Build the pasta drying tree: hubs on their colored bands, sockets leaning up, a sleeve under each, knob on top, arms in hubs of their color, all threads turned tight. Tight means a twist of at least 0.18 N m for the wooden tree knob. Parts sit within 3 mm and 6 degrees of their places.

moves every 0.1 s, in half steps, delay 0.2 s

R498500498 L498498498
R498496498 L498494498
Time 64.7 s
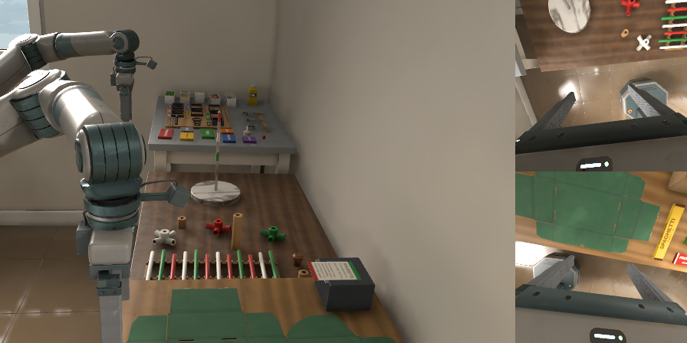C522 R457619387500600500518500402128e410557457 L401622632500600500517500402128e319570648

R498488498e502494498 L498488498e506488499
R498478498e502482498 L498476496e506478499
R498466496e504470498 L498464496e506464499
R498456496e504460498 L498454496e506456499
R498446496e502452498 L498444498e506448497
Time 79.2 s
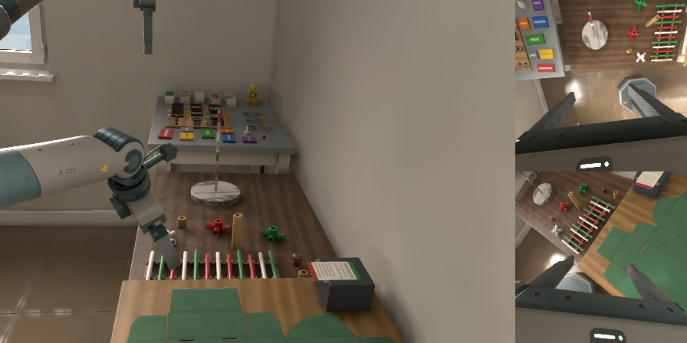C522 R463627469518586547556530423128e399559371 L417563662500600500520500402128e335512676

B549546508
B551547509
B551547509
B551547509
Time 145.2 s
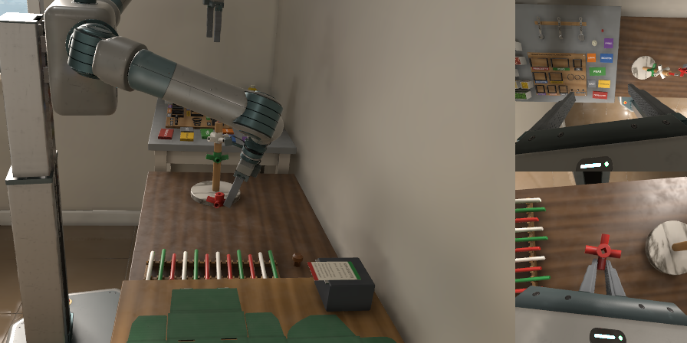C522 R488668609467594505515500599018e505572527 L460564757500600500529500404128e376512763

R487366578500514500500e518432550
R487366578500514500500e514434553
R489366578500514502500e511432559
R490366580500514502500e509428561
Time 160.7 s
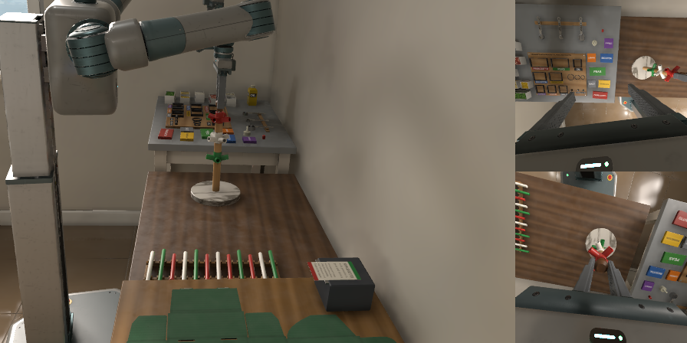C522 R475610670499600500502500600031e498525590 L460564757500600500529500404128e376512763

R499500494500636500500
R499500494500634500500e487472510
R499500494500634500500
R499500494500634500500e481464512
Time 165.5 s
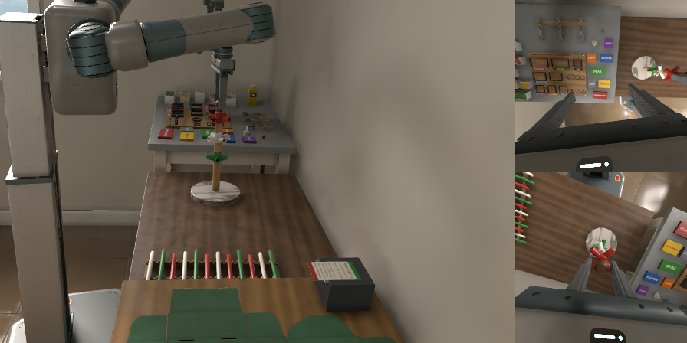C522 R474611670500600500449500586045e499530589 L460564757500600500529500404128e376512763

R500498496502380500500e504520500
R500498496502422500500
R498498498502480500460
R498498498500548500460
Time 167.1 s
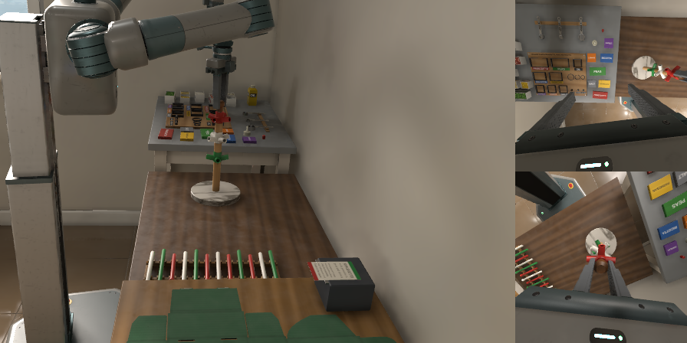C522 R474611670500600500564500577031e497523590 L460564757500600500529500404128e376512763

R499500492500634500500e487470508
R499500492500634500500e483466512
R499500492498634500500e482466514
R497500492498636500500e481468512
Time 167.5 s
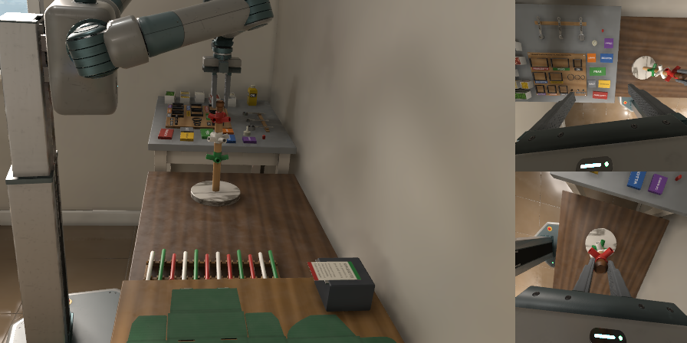C522 R475611670500600501600500501031e495516591 L460564757500600500529500404128e376512763

R497500492498638500500e478466515
R497500492500640500500e476464517
R495500493500640500500e474462517
R495500493500640500500e472462519
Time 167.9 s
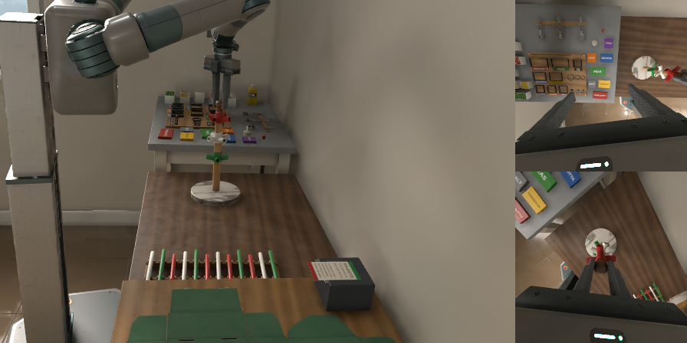C522 R475611670500600501566500425031e491509593 L460564757500600500529500404128e376512763

R495500493500642502500e466460522
R495500493500642502500e462458523
R495500495500642500500e459458525
R495500495500618500500
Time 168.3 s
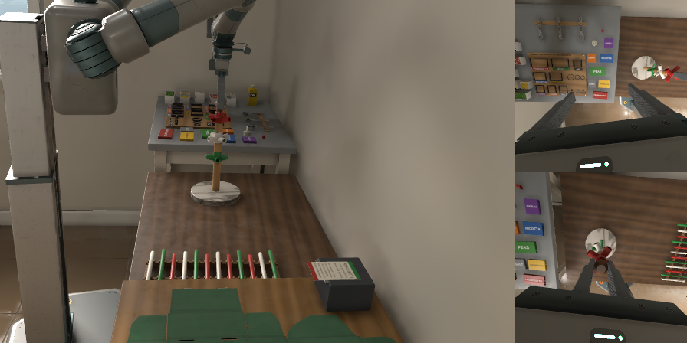C522 R475611670500600500482500402031e485501596 L460564757500600500529500404128e376512763

R495500495500572500500
hold
hold
hold
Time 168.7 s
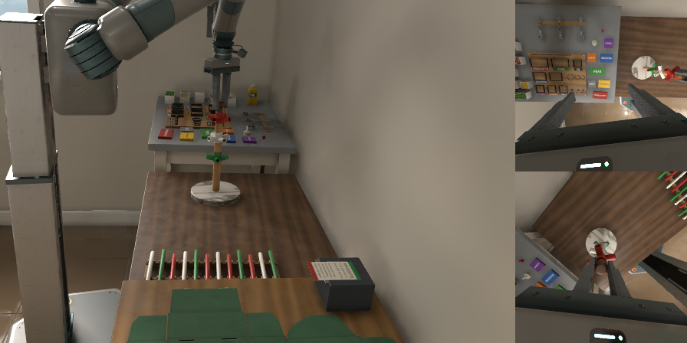C522 R475611670500600500427500432031e481496598 L460564757500600500529500404128e376512763

hold
R496500497500448500514
R496500497500398500500e533538488
R498500496500366500500
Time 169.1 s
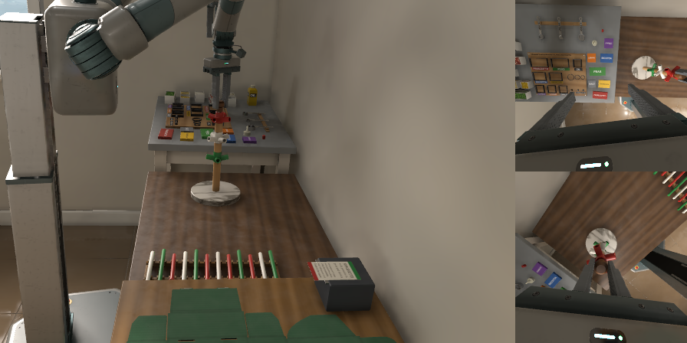C522 R475611670500600500431500427042e481497598 L460564757500600500529500404128e376512763

R500498496500360500500e537550486
R500498498500360500500
R498498498500360498500
R498498498500360498500e527548491
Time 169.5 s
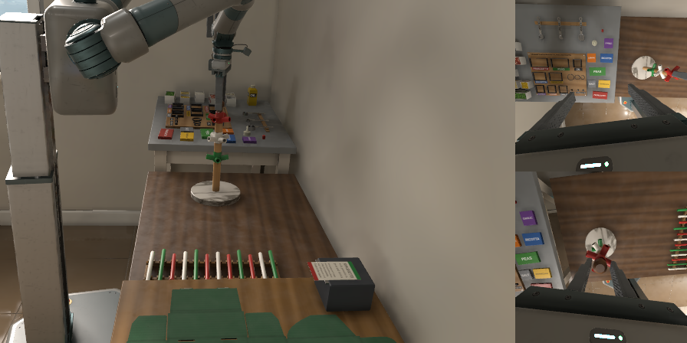C522 R475611670500600500511500401045e488505594 L460564757500600500529500404128e376512763

R498498496500360500500
R498498496500362500500e521542493
R498498496500364500500
R498500498500366498500e514536498
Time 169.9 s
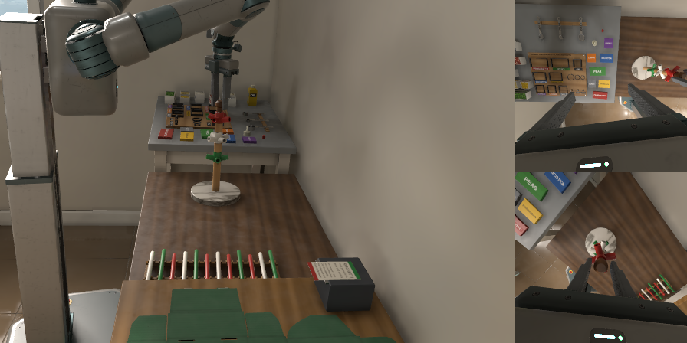C522 R475611670500600500584500446045e493514592 L460564757500600500529500404128e376512763

R498500498500366498500
R498498496500366498500e512534499
R498498496500366500500
R500498496500366500500e510532499
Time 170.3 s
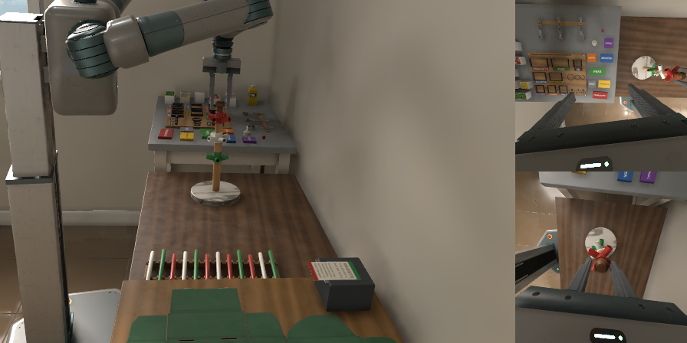C522 R474611670500600500596500528045e496520591 L460564757500600500529500404128e376512763

R500500496500366500500
R500498498500366498500e506526501
R498498498500366498500
R498498498500366500500e504524503
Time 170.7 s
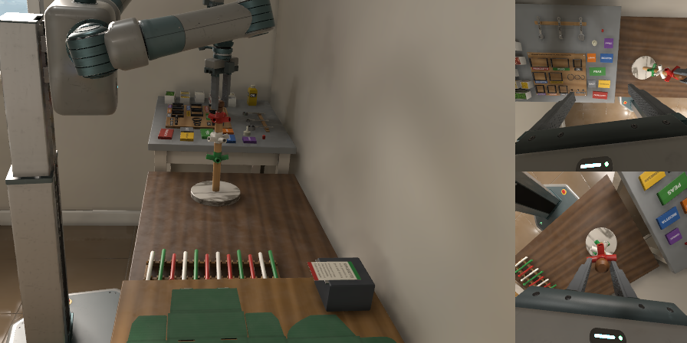C522 R475611670500600500542500591045e498525590 L460564757500600500529500404128e376512763

R498498496500366500500
R498498496500366500500
R498498496500366500500e504524502
R500498498500366500500
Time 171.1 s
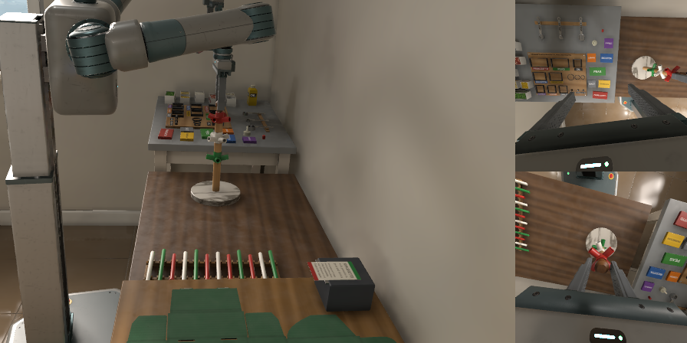C522 R474611670500600500459500591045e499530589 L460564757500600500529500404128e376512763

R500498498500366500500e502518502
R498498498500380500500
R498498498500422500500
R500498496500480500460
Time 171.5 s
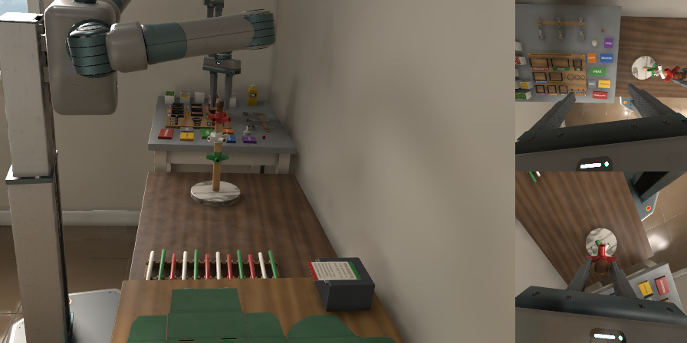C522 R474611670500600500405500531045e500533589 L460564757500600500529500404128e376512763

R500500496502548500460
R498498496502598500469e496484502
R498498496500626500500
R500498496500634500500
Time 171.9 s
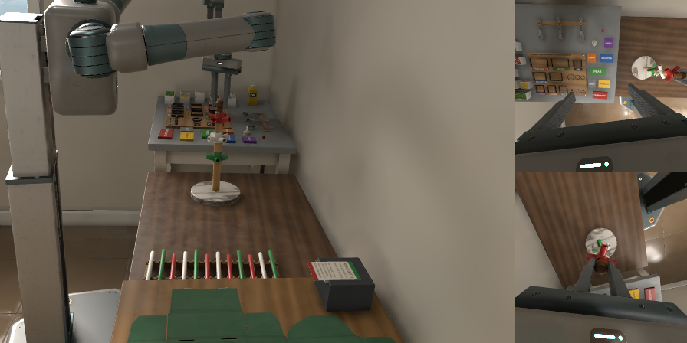C522 R474611670500600500411500545031e500533589 L460564757500600500529500404128e376512763

R500498496500634500500e495482505
R500498496500634500500
R500500496500634500500
R499500494500634500500e493480507
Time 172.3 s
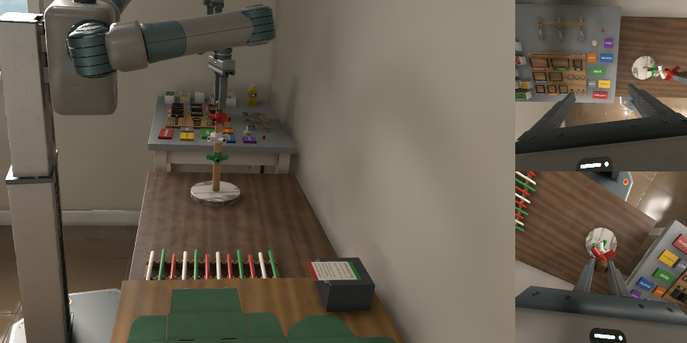C522 R474611670500600500474500597031e499529589 L460564757500600500529500404128e376512763

R501500494500634500500
R499500494500634500500e491474507
R499500494500636500500
R499500494500636500500e489472507
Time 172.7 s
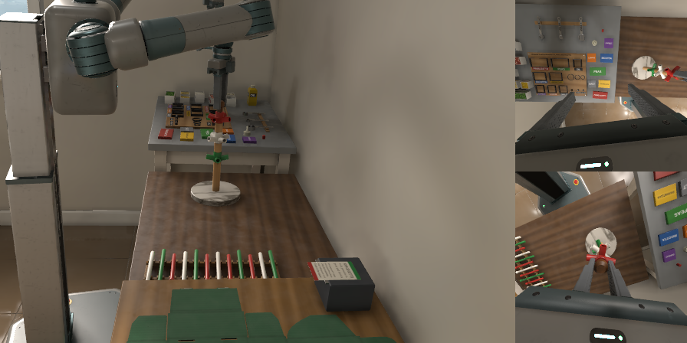C522 R474611670500600500556500583031e498524590 L460564757500600500529500404128e376511763

R499500492500634500500
R499500492500634500500e487470508
R499500492500634500500e485470510
R499500492500634500500e483470512
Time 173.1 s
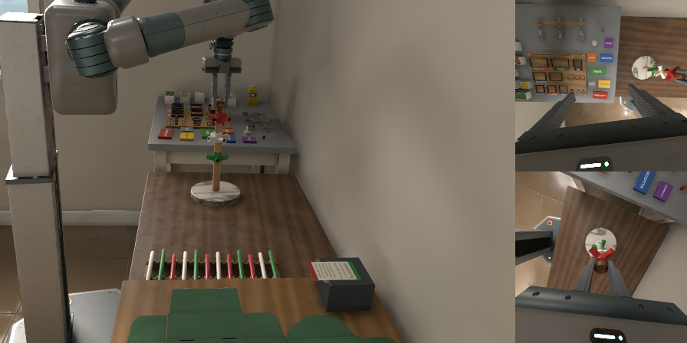C522 R474611670500600501599500512031e496519591 L460564757500600500529500404128e376512763

R497500492498636500500e482470514
R497500492500638500500e480466515
R497500492500640500500e478464517
R497500492500640500500e476464517
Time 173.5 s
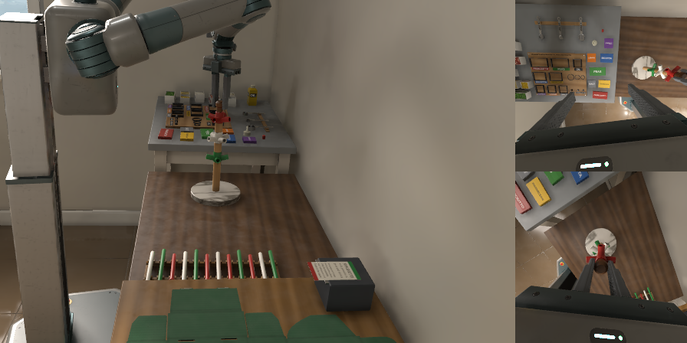C522 R475611670500600501574500432031e493512592 L460564757500600500529500404128e376512763

R495500493500640502500e472462519
R495500495500640502500e468462522
R495500495500642500500
R495500495500642500500e463460525
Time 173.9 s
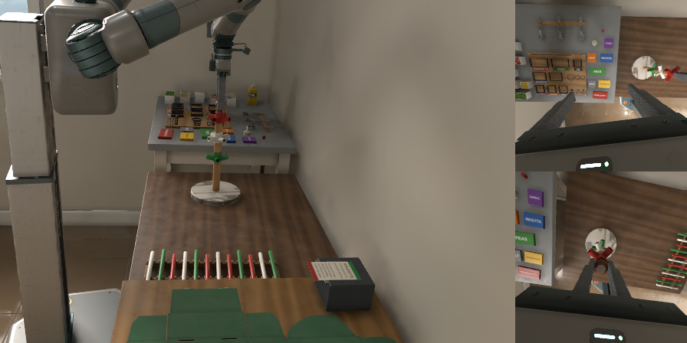C522 R475611670500600500494500400031e488504595 L460564757500600500529500404128e376512763

R495500495500618500500
R495500495500572500500
hold
hold
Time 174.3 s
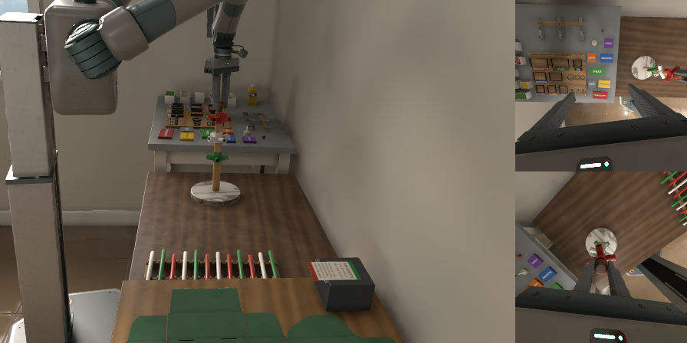C522 R475611670500600500428500431031e482498598 L460564757500600500529500404128e376512763

hold
hold
R496500497500450500514e516520496
R496500497500400500500
R496500497500366500500e538550483
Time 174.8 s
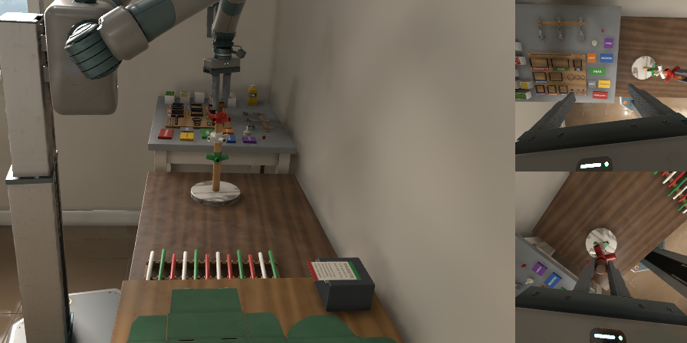C522 R475611670500600500427500432031e482498598 L460564757500600500529500404128e376512763

R500498496500358500500
R500498496500358500500e533550486
R500498498500360498500
R498498498500360498500
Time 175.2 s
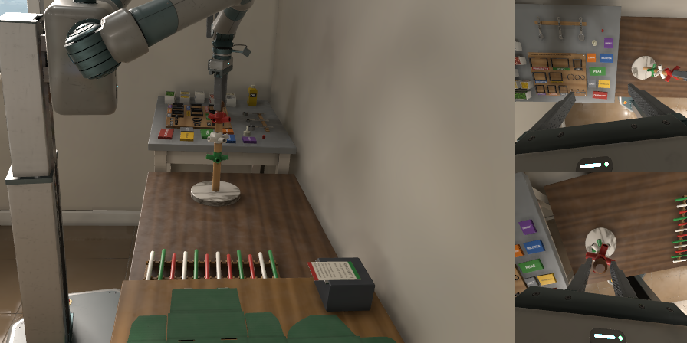C522 R474612670500600500500500400045e489506594 L460564757500600500529500404128e376512763

R498498496500360498500e523546493
R498498496500362500500
R500498496500364500500e518540496
R498500496500366500500
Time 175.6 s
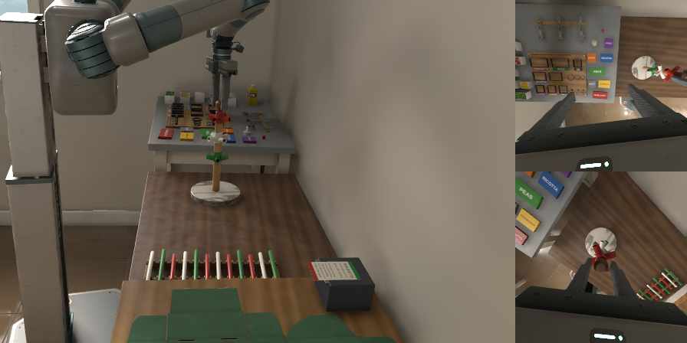C522 R475611670501600500578500437045e494514592 L460564757500600500529500404128e376512763

R498500498500366498500e512536501
R498498498500366498500
R500498498500366498500e508530501
R500498496500366500500
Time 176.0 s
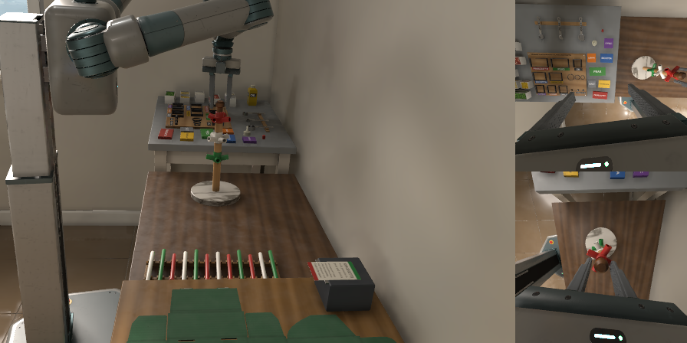C522 R474612670500600500598500518045e497521590 L460564757500600500529500404128e376512763

R500498496500366500500e506526501
R498498496500366500500
R498498498500366498500
R498498498500366498500e506530501
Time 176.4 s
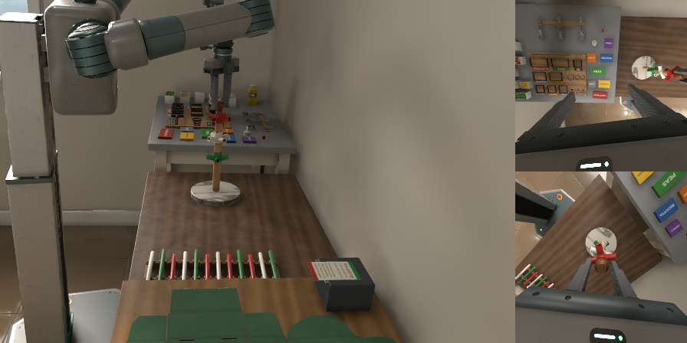C522 R475611670500600500551500586045e498525590 L460564757500600500529500404128e376512763

R498498498500366498500
R498498496500366500500e504522502
R498500496500366500500
R500500496500366500500e502520504
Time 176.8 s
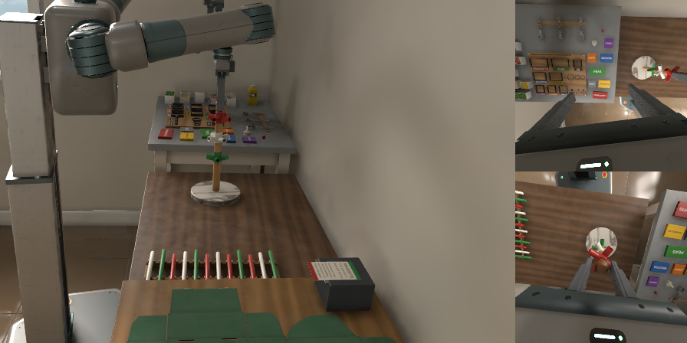C522 R474611670500600500469500595045e499530589 L460564757500600500529500404128e376512763

R498498496500366500500
R500498498500380500500
R498498498500422500500
R500498498500478500460
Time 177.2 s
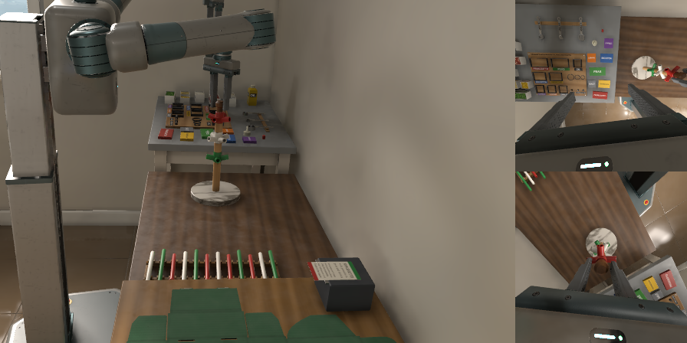C522 R474611670500600500408500540045e500534589 L460564757500600500529500404128e376512763

R500498498500548500460e497490504
R498498496500598500460
R498498496500626500500
R500498496500634500500e495482505
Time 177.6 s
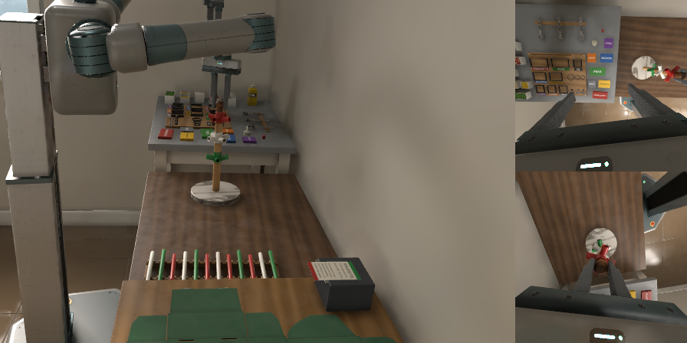C522 R474612670500600500407500536031e500533589 L460564757500600500529500404128e376512763

R500498496500634500500
R500498496500634500500
R500498496500634500500e493480507
R500498496500636500500
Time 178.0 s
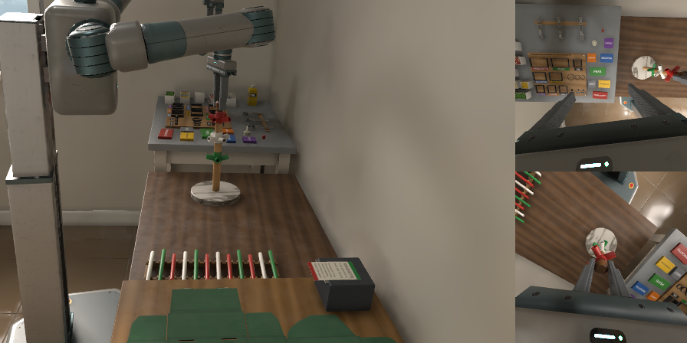C522 R474612670500600500464500593031e499530589 L460564757500600500529500404128e376512763

R501498494500636500500
R499498494500634500500e493478505
R499498494500634500500
R499498494500634500500e489472507
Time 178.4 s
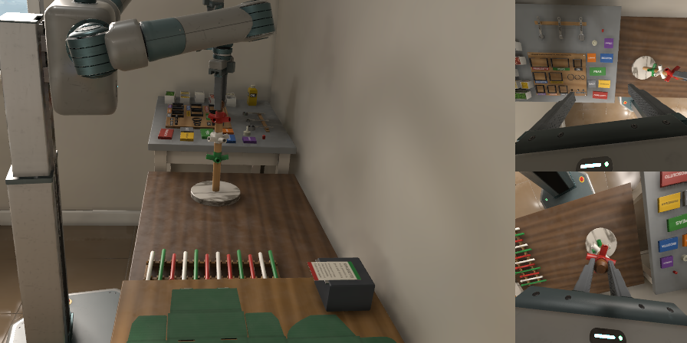C522 R474612670500600500547500588031e498525590 L460564757500600500529500404128e376512763

R499500494500634500500
R499500492500634500500e487470510
R499500492500634500500e485470512
R499500492500634500500e483468512
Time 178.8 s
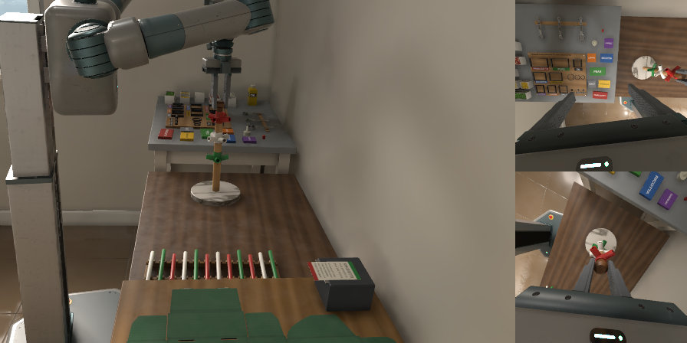C522 R474612670500600501597500523031e496520591 L460564757500600500529500404128e376512763

R497500492498636500500e483470512
R497500492498638500500e482470514
R497500492500640500500e480466515
R497500492500640500500e476464517
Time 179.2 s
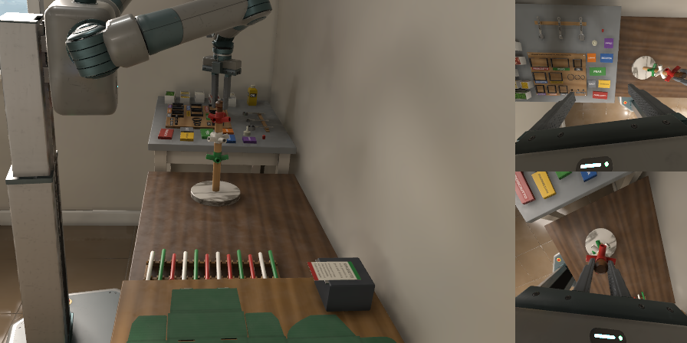C522 R475612670500600501581500441031e493513592 L460564757500600500529500404128e376512763

R495500493500640500500e474462517
R495500493500642502500e470462520
R495500495500642502500e468460520
R495500495500642500500
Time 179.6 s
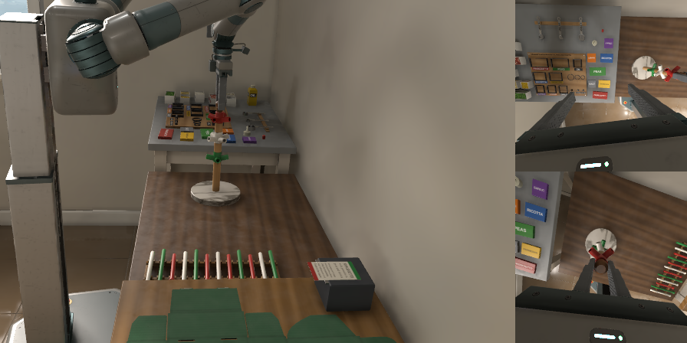C522 R475612670501600500505500400031e488505595 L460564757500600500529500404128e376512763

R495498495500618500500
R495498495500572500500
hold
hold
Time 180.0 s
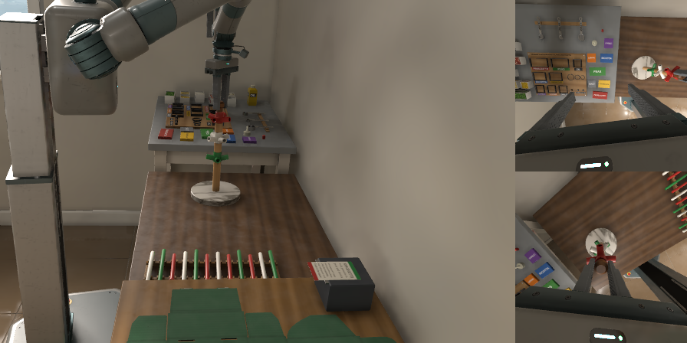C522 R475612670500600500430500428031e483499597 L460564757500600500529500404128e376512763

hold
R496498497500450500514e512518499
R496498497500402500500
R496498497500370500500
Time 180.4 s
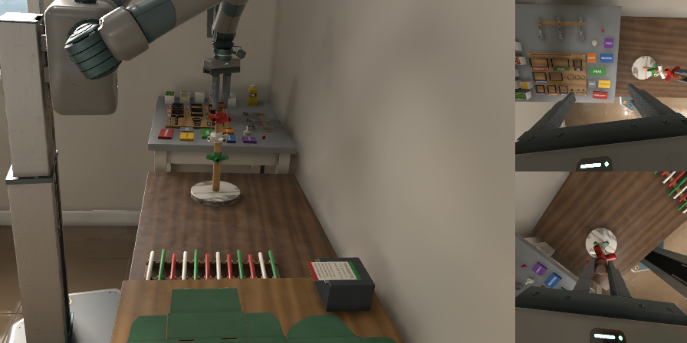C522 R475612670500600500427500432031e483499597 L460564757500600500529500404128e376512763

R500500496500364500500e537552486
R500500496500362500500
R500500498500364498500e525544491
R498498498500364498500
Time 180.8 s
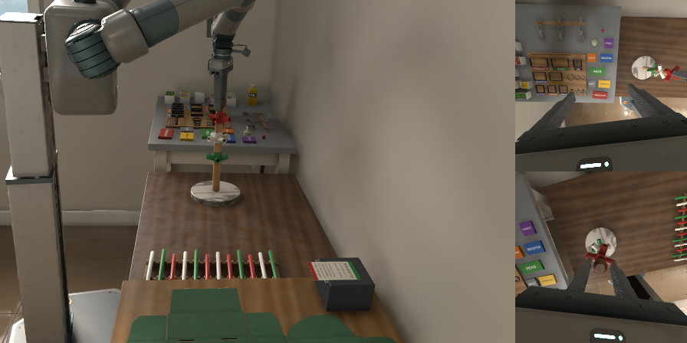C522 R474612670500600500497500400045e490507594 L460563757500600500529500404128e376511763

R498498498500364500500e521544493
R498498496500362500500
R498498496500362500500e518542496
R498498496500364498500
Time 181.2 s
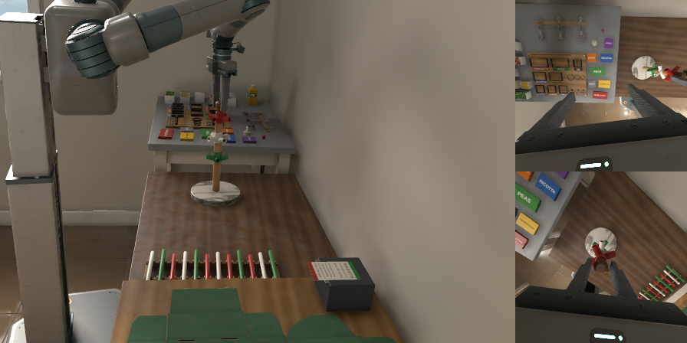C522 R474612670500600500575500433045e494515592 L460564757500600500529500404128e376512763

R498498498500364498500e510534501
R498500498500364500500
R500498498500364500500e510532499
R500498496500364500500
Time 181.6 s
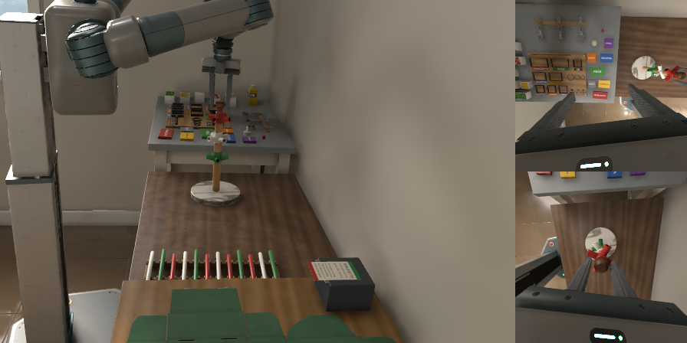C522 R474612670500600500599500514045e497521590 L460564757500600500529500404128e376512763

R500498496500362498500e506526501
R498500496500362498500
R498498498500364500500e504526503
R498498498500364500500
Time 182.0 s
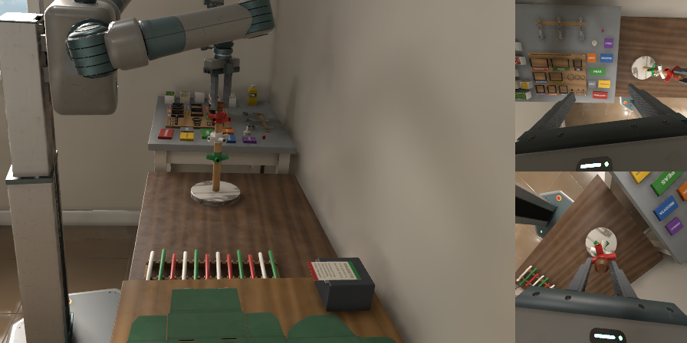C522 R475612670500600500553500585045e498526590 L460564757500600500529500404128e376512763

R498498498500364500500e504522502
R498498496500366500500
R500498496500372500500
R500500496500410500500
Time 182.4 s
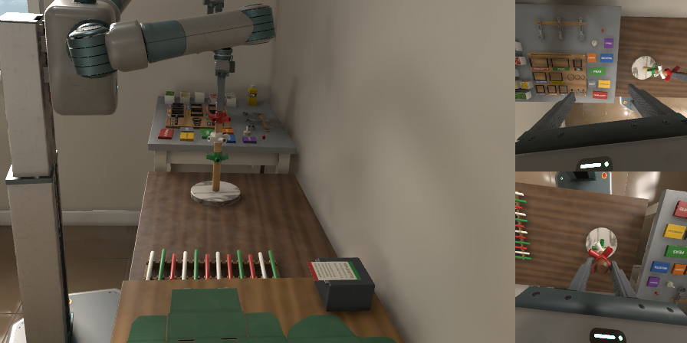C522 R474612670500600500469500595045e499530589 L460564757500600500529500404128e376512763

R500498498502460500460
R498498498502528500460e497492504
R500498496500584500490
R500498496500616500490
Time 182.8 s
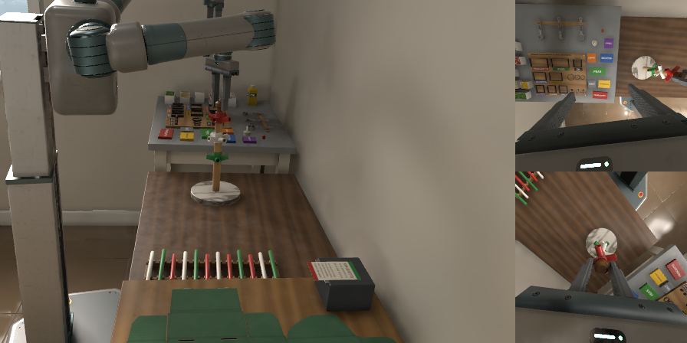C522 R474612670500600500429500570031e500532589 L460564757500600500529500404128e376512763

R500498496500628500490e495482505
R500498496500630500500
R499498494500630500500
R499498494500630500500e493478505
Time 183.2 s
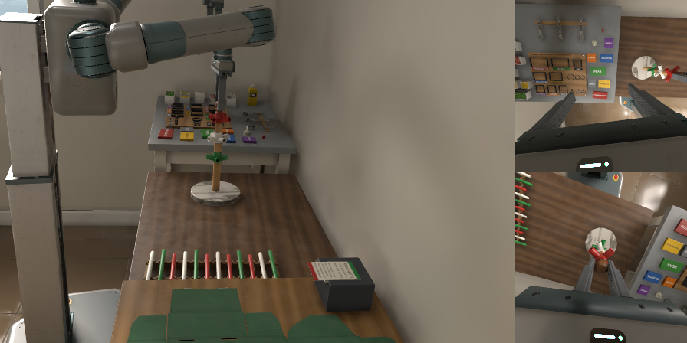C522 R474612670500600500491500600031e499529590 L460564757500600500529500404128e376512763

R499498494500630500500
R499498494500630500500
R499498494500630500500e491476507
R499498494500630500500
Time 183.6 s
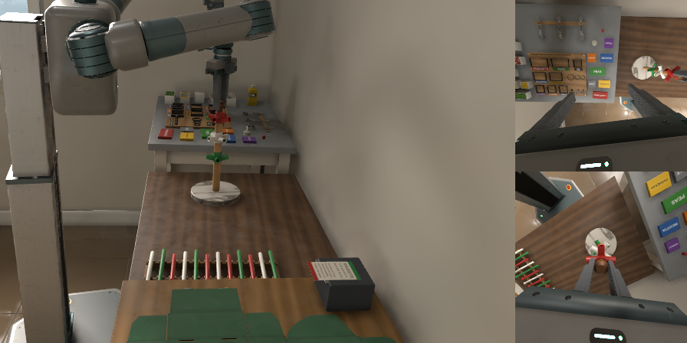C522 R474612670500600500567500574031e498525590 L460564757500600500529500404128e376512763

R499498492500630500500e487470510
R499498492500630500500e487472510
R499498492500630500500e485470512
R497498492498630500500e485472512
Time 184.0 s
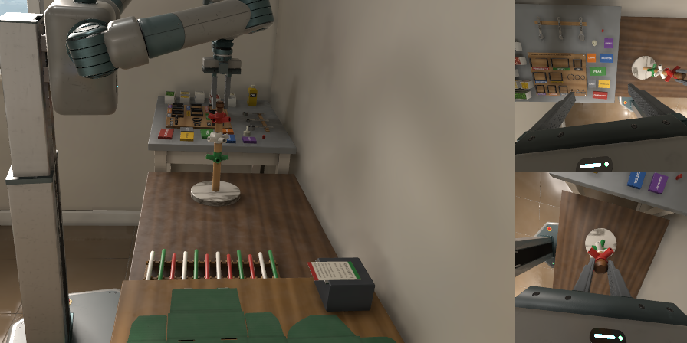C522 R475612670500600501600500502031e496519591 L460564757500600500529500404128e376512763

R497498492498632500500e483470512
R497498492500630500500e482470514
R497498492500628500500e480468515
R497498494500604500500e481472512
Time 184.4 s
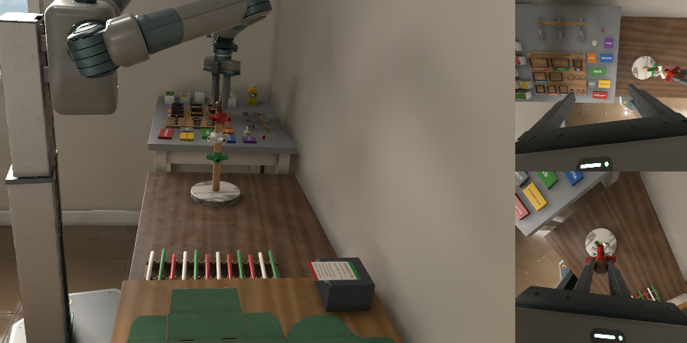C522 R475612670500600501569500428031e493513592 L460564757500600500529500404128e376512763

R497498494500578500500
R495498495500560500500
R495498495500550500500
R495498495500536500500
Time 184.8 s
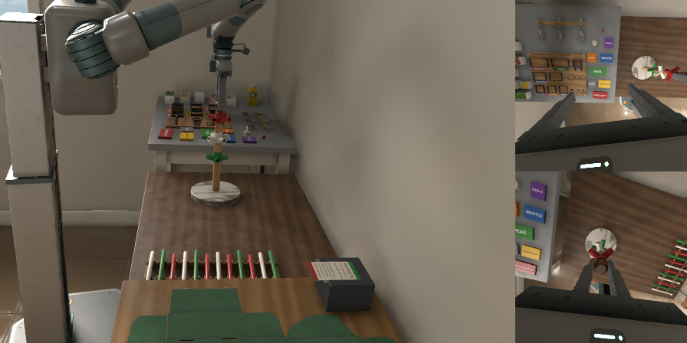C522 R475612670501600500515500401031e490508594 L460564757500600500529500404128e376512763

hold
hold
hold
R495498495500516500500
